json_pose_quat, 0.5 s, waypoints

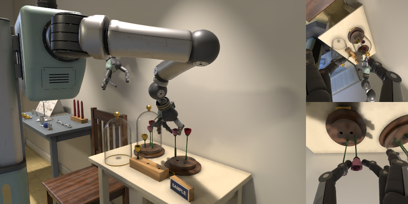R 544 -94 170, 50 13 -86, -26 97 0, 24, tips 0 -22 144, 23 78 145, 0 19 146, -23 78 145. L 469 297 378, 17 -47 -87, 87 -34 35, 55, tips 0 37 145, 23 -103 129, 0 -35 146, -23 -102 129. Base. Camera -100 -867 465, 55 82 -15, 83 -56 -1
{"right": {"position": [0.544, -0.094, 0.170], "rotation": [0.267, -0.126, 0.955, 0.034], "gripper": 0.024, "thumb": [0.000, -0.022, 0.144], "index": [0.023, 0.078, 0.145], "middle": [0.000, 0.019, 0.146], "ring": [-0.023, 0.078, 0.145]}, "left": {"position": [0.469, 0.297, 0.378], "rotation": [0.251, 0.816, 0.518, -0.055], "gripper": 0.055, "thumb": [0.000, 0.037, 0.145], "index": [0.023, -0.103, 0.129], "middle": [0.000, -0.035, 0.146], "ring": [-0.023, -0.102, 0.129]}, "base": [0.000, 0.000, 0.000]}

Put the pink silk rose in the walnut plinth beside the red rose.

{"right": {"position": [0.544, -0.095, 0.161], "rotation": [0.261, -0.126, 0.956, 0.039], "gripper": 0.009, "thumb": [0.000, -0.016, 0.142], "middle": [0.000, 0.010, 0.143]}, "left": {"index": [0.023, -0.102, 0.130], "ring": [-0.023, -0.102, 0.130]}}
